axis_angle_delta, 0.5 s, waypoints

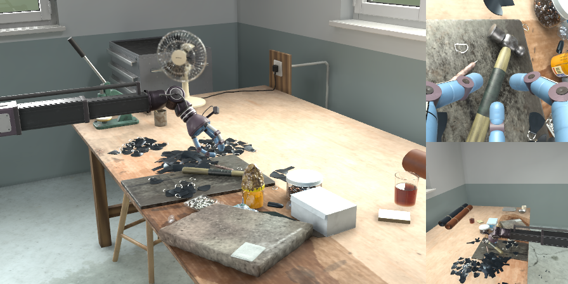R 991 -182 851, 42 -58 -70, -68 -71 18, 34, tips 0 -26 146, 21 12 146, -21 12 146. Camera 206 -1915 1520, 38 87 -32, 91 -41 -3

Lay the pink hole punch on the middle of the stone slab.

position: 2.3 2.4 -2.6; rotation: 0.51 -0.13 -0.85 25.0; gripper: 3.9; thumb: 0.0 -0.2 0.1; index: 0.3 0.1 0.1; middle: -0.3 0.1 0.1
